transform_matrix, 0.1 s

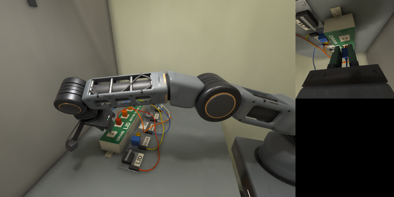R 665 98 112, -1 -47 -88, 100 -1 -1, 20. Base. Camera 403 412 424, 27 -83 -48, -96 -29 -4
matrix: 0.003 1.000 -0.007 0.665 0.881 -0.006 -0.472 0.098 -0.472 -0.005 -0.881 0.112; gripper: 0.020
base: 0.000 0.000 0.000

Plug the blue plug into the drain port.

matrix: 0.002 1.000 -0.006 0.666 0.883 -0.005 -0.469 0.098 -0.469 -0.005 -0.883 0.101; gripper: 0.001
